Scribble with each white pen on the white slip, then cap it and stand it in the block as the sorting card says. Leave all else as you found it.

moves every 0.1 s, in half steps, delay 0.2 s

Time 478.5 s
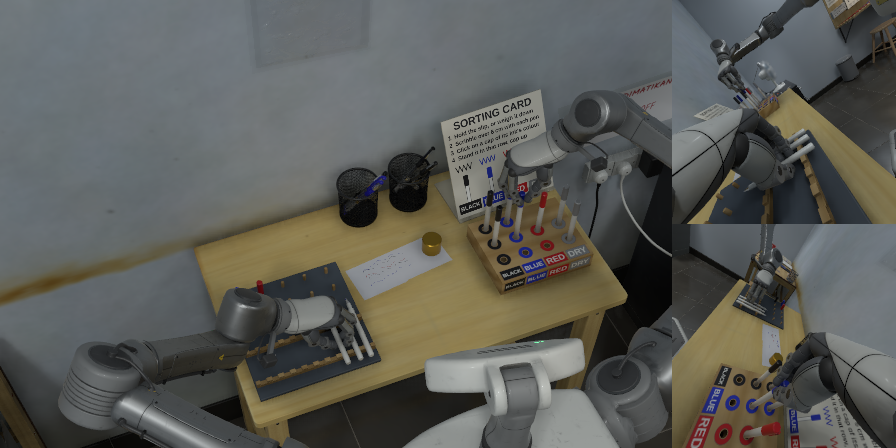C551 R579861554499600500400499499001t517542634i525558635m507562635r489546560e663819497 L487896497529595510410530468008t517458634i526434636m507434635r489456572e403813427

R499510498t496512496 Lt502474488i497517494m499516493r500500497
R499510498t496512496 Lt502475489r500500497
R499510498t496512496 L499500498t502475489i498515494r500500497
R499506498t496512496 L500480500t502475489r500500497
Rt496512496 L508458503497498499500t502475488r500499497
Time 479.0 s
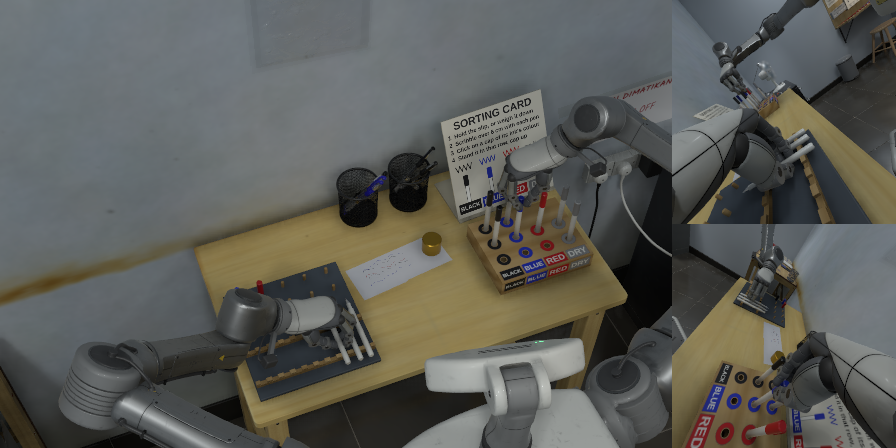C551 R579864554499600500400499499001t517542634i525558635m506561635r489546560e664820497 L488896497529595510410531468004t517457633i526437635m507437635r489456567e403814428

Rt496512496 L536446520487494494500t502474488r500499497
Rt496512496 L568448540476488488500t502474488m499513494r500499497
Rt496512496 L592454558466484486500t502474488r500499497
Rt496512495 L602458567462480485500t502474488
Rt496512495 L605458574461480483500t502474488r500499498
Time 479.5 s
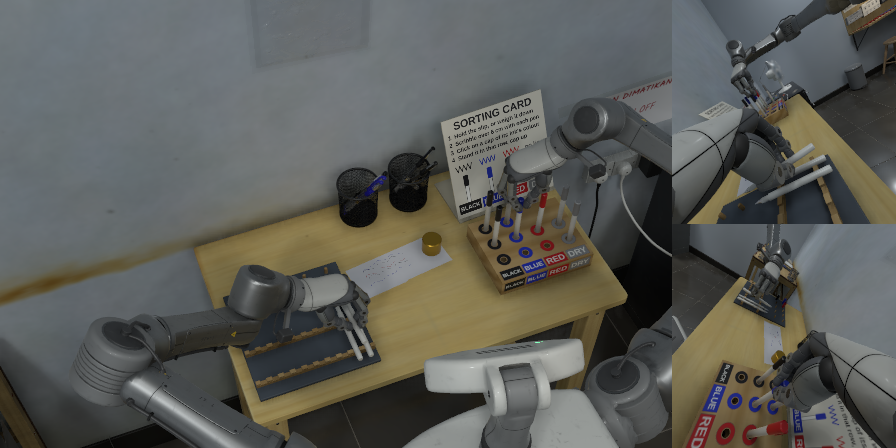C551 R579865554499600501400499499001t517542634i525558635m506562635r489546560e664820497 L498885503534594500414531458004t517458633i526438635m507438635r489455562e408807434

Rt495512496 L603460575463478483500t502474488r500499499
Rt495512496 L602462576463478483500t502474488
R499498496t495512496 L595470576463478483500t502474488
Rt495512496 L580496569465480484500t502473488
Rt495512496 L560522558468482485500t502473488
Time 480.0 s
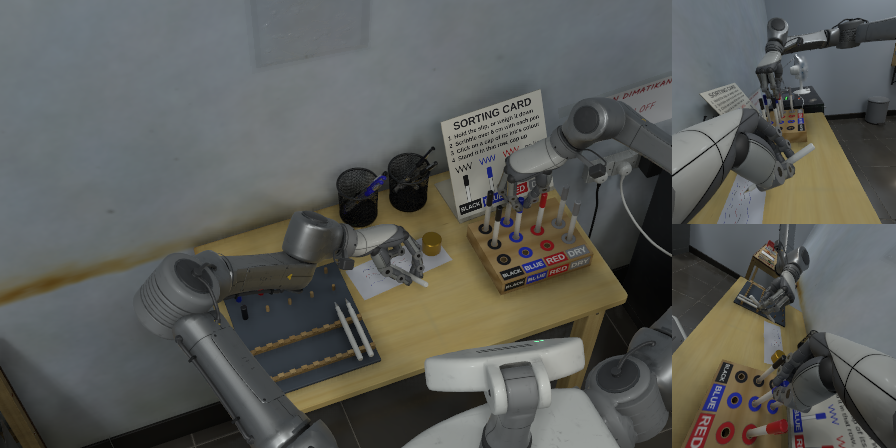C551 R579865554499600500400499499001t517542634i525558635m506561635r489546560e664820497 L526875522549583474428522434004t517458633i526438635m507438635r489454560e430801458

Rt495512496 L535540540476486488500t502473488
Rt495512495 L515542522485490491500t502473488
Rt495512495 L503528507494494496500t502473488
Rt495512496 L500510500t502473488
Rt495512496 Lt502473488
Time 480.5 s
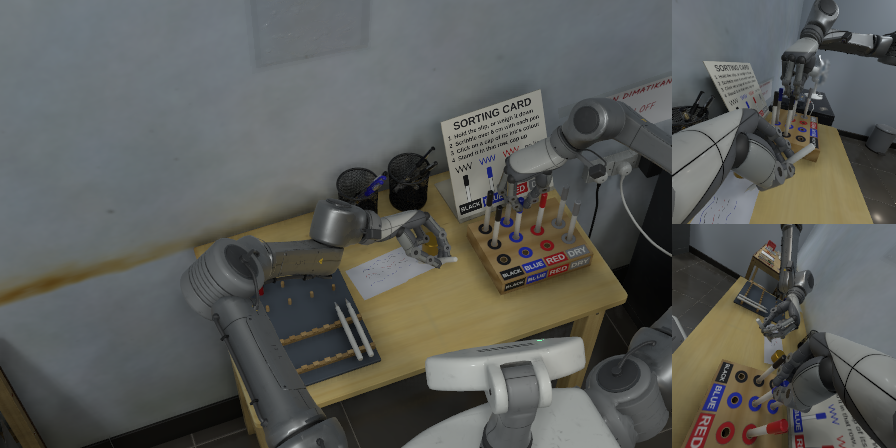C551 R579865554499600500400499499001t517542634i525558635m506561635r489546560e664820497 L537882534561570462438512422004t517458633i526438635m507438635r489454560e445810471

Rt495512496 Lt502473488
Rt495512496 L499498498500498500500t502473488
Rt495512496 Lr500503502
Rt495512496
Rt495512495 Lr500503502
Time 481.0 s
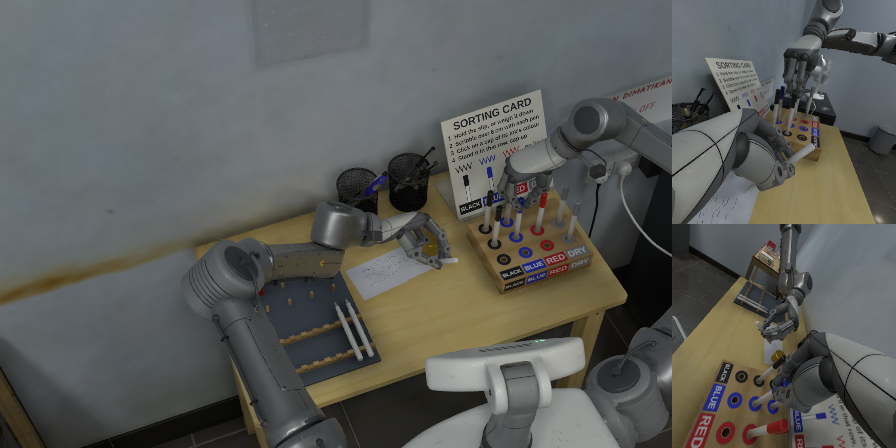C551 R579865554499600500400499499002t517542634i525558635m506561635r489546560e664820497 L538882534561570463439512422004t517458633i526438635m507438635r489454560e445811471

Rt495512495 Lr500503502
Rt495512495
Rt495512496 Lr500503502
Rt495512496
Rt495512496
Rt495512496i500497499
Rt495512496
Rt495512496
Rt495513495
Rt495513495
Rt497508497i499498499m500495497 L497502497
Rt499501500i500499500m500499500 L493510499501502497500
Rt500499500i500501500m500501500 L491516499
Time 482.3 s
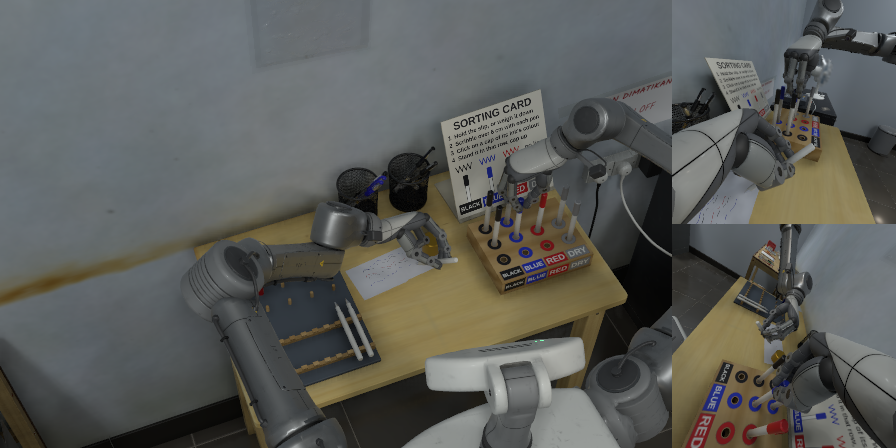C551 R579865554499600500400499499001t517542634i526557635m506562635r489546560e664820497 L538882534561570463439512422004t517458633i526438635m507438635r489461565e445811471

L494518496
Rt500499500i500502500m500501500 L496514489
L493508483
Rt499496500i500505500m500504500 L489502483
Rt499492500i501511500m500509500r500498504 L482500488
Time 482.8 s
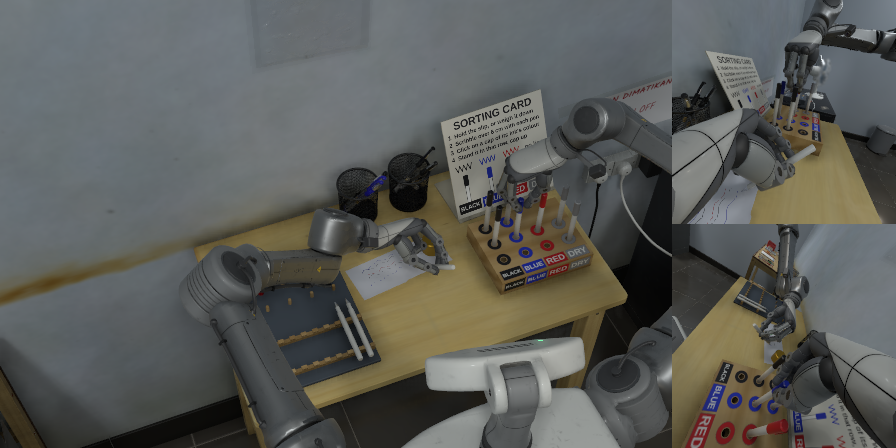C551 R579865554499600500400499499005t517540634i526559635m507564635r489546560e664820497 L536886533562570463439513422004t517458633i526438635m507437635r489461565e444814471

Rt498489500i500514500m500512500r500499506 L480500493
Rt498489500i499512500m500510500r500499506 L479500496
R499492498m500505500r500499506 L480500493
R499480498m500501500r500499505 L482498488
R499466496m500499500 L487498484
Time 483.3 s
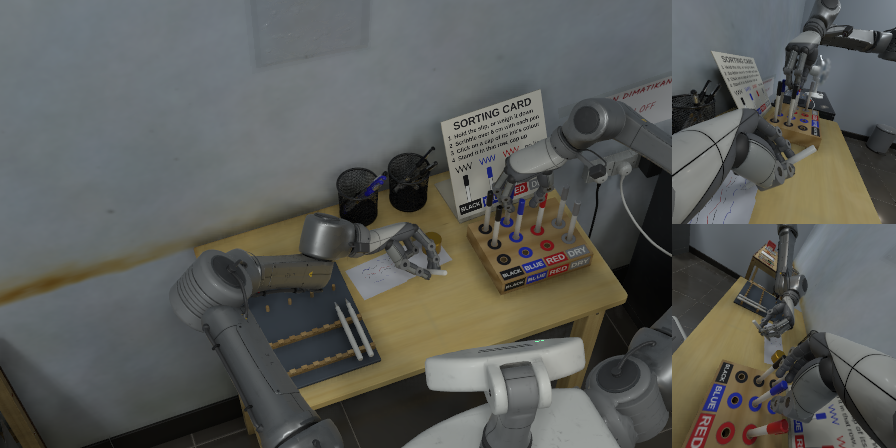C551 R579865554499600500400499499031t515528634i526574635m507576635r489545567e664820497 L532887531562570463439513422004t517458633i526438635m507437635r489461565e440814469

R499462496 L486498482
R499462496 L487500484
R499464498 L483498490
R499470498 L480498493
R497482499 L479500496
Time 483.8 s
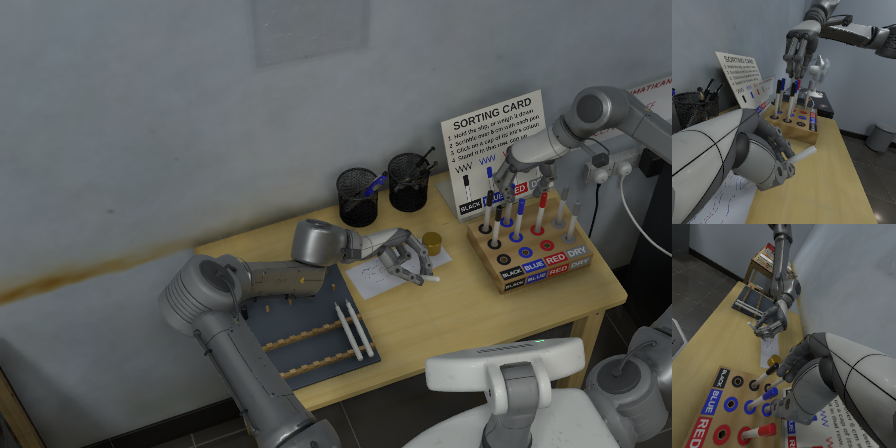C551 R579857554499600501400499499034t514526634i525576635m507576635r489544571e664818497 L528887528562570463439513422004t517458633i526438635m507437635r489461565e436814466

L480500493
R499498496 L482500488
L487498484
L488498481
L487498484
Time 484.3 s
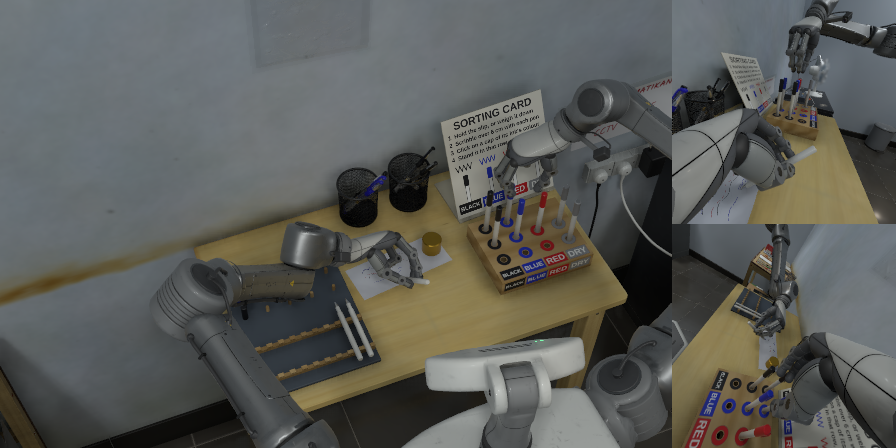C551 R579854554499600500400499499034t514526634i525576635m507576635r489544571e663817497 L523887526562570463439513422004t517458633i526438635m507437635r489461565e433813464

R499498498 L483500490
L480500493
L479500496
L481500495
L483500490
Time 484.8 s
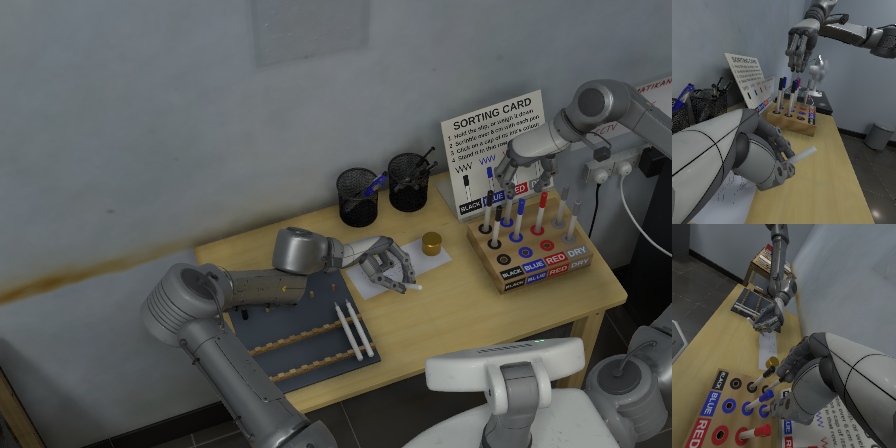C551 R579854554499600500400499499034t514526634i525576635m507576635r489544571e663817497 L519887523562570463439513422004t517458633i526438635m507437635r489461565e430813461

L485496484
L487488488
L490478491
L497466486
L504460477e500468489
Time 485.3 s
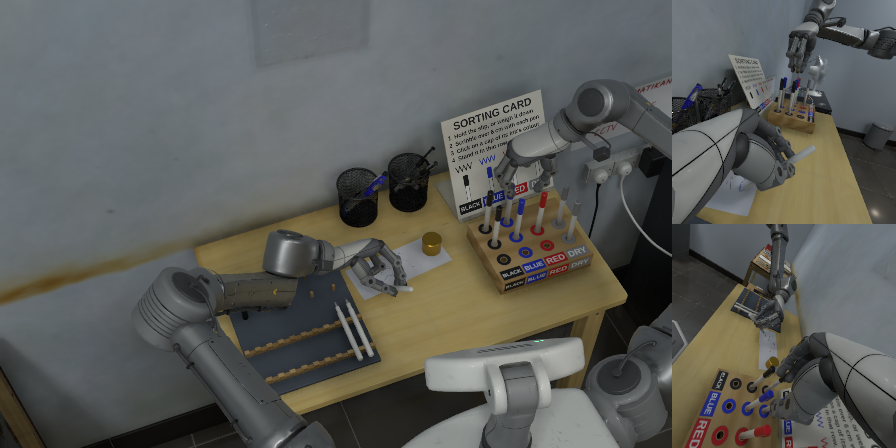C551 R579854554499600500400499499034t514526634i525576635m507576635r489544571e663817497 L515886521562570463439513422004t517458633i526438635m507438635r489461565e427811459

L510464472
L512472476
L507482484
L501490493
hold
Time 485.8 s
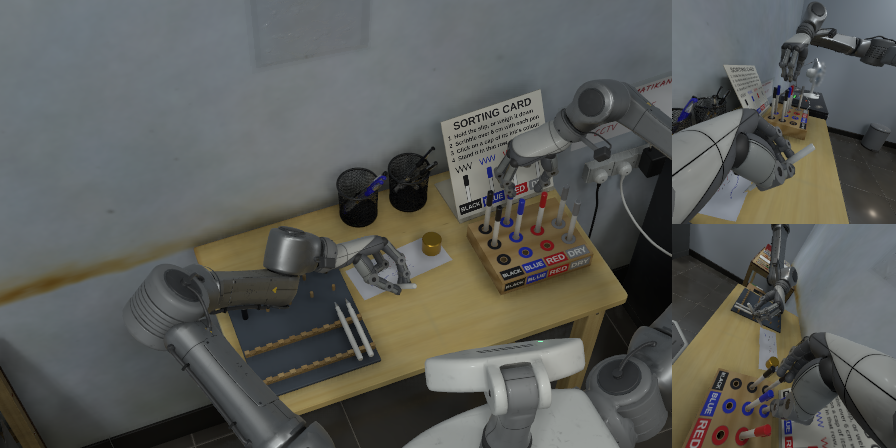C551 R579854554499600500400499499034t514526634i525576635m507576635r489544571e663817497 L517877516562570463439513422004t517458633i526438635m507438635r489461565e426804455

hold
hold
R476498488t500503500i500499500m500497500 L507496495514508503500
R448498478500496500500t501504500i500497500m500496500 L517490493531514507500
R416498467500492500500 L527484491548520511500
R394496463500492500500t500501500i500501501m501500500 L533482491559526513500
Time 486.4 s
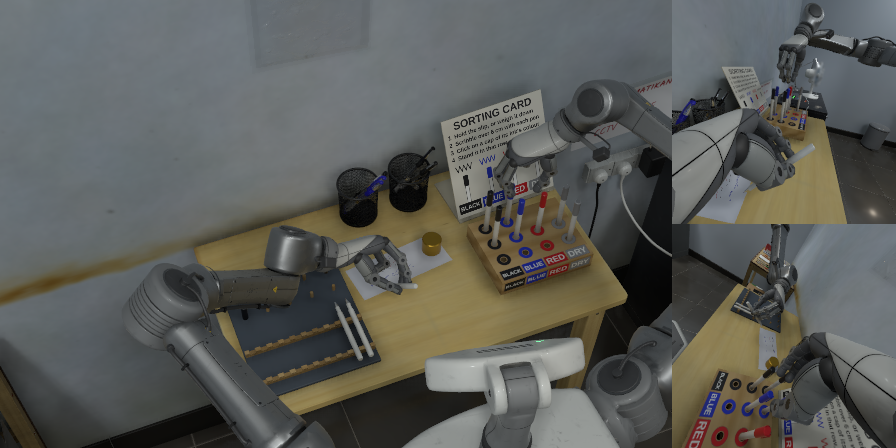C551 R577854554499600500400499499033t515526634i525576635m507575635r489544571e662817498 L518877516560571464437515424004t517458633i526438635m507438635r489461565e426804454

R380500458500492500500t500505499i500499500m500498499 L539480489568530514500
R373504458500490500500t500501500i500500501m500499500 L540482488571532515500
R369512464500490500500t500501500i500499500e411500553 L542486485573532516500
R368518471500492500500t500506499i500496499m500497499r500500499e402506552 L542492485573532516500
R367522474501494502500t500498500i500498499m500501500r500500501e397512548 L540502486572534514500
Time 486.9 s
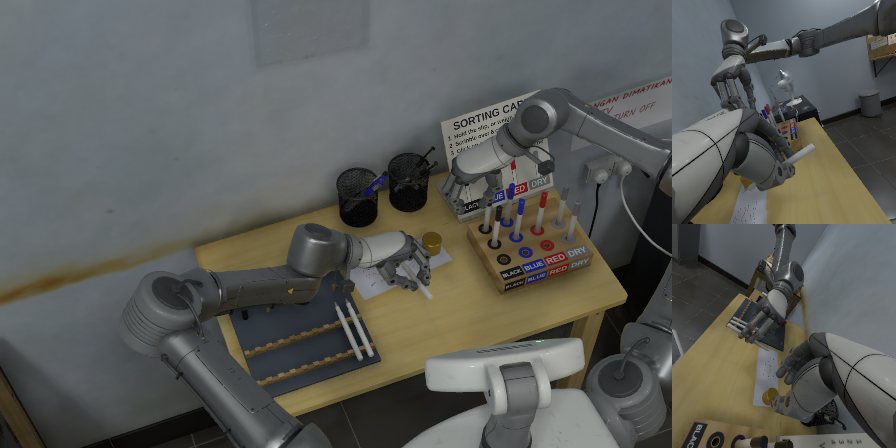C551 R550855544500600500400500491024t515532634i525573635m507571635r489544571e648818509 L526874515545589496419539457004t517458633i526438635m507438635r489461565e423807454

R367524476501494502500i500499500 L538512487572534514500
R366526478503494501500m500502501 L538518487572532514500
R366526478503494501500 L538520487573532516500
R368524478501494502500 L539522489573532516500
R369524480501492502500 L539522489571532515500
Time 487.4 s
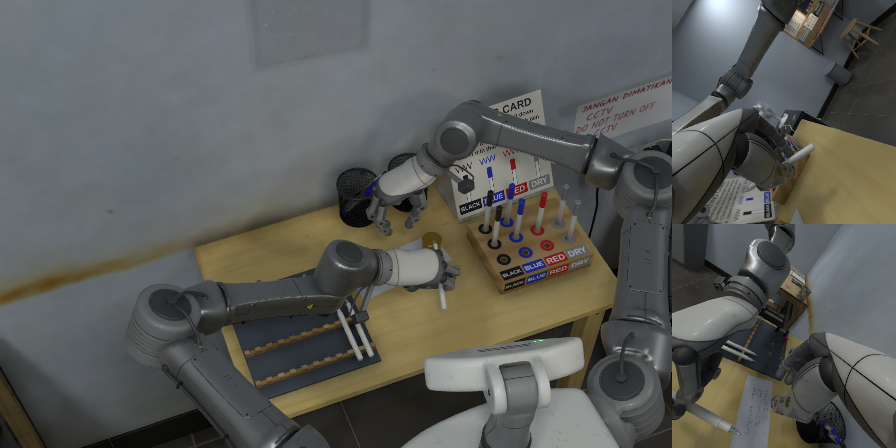C551 R514861538500600499401500485026t515530634i525572635m507572635r489544572e620819521 L537875514538582544408536512004t517458633i526438635m507438635r489461565e422820456

R369526480503492501500 L537524490571532515500
R368526478503494501500 L536526492571532515500
R366524478503494503500 L532534494562528514500
R369526480501494504500 L526540494548522511500
R369526480501494502500 L514542497526512507500
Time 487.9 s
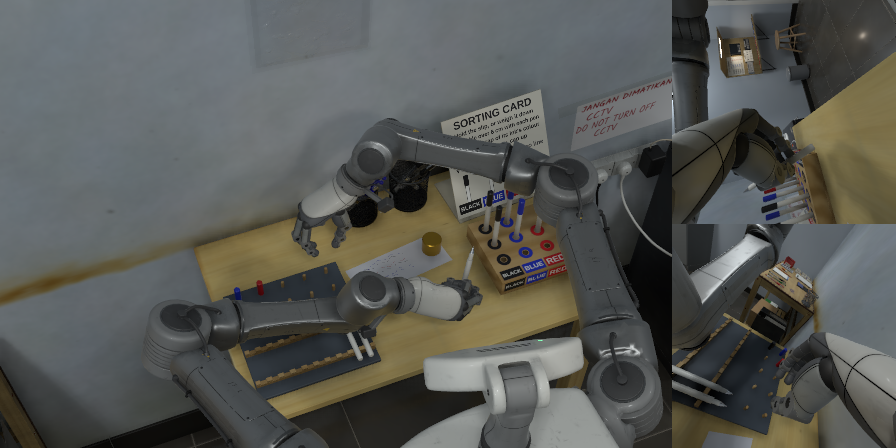C551 R479868532501600499402501478026t515529634i525572635m507572635r489544572e586823523 L547880514546546576415500552004t517458633i526438635m507438635r489461565e425836460

R371528481503494501500 L506538498510504503500
R385534482503494503500 L501524497
R408542485503496503500 L501512497
R447546491
R484544498
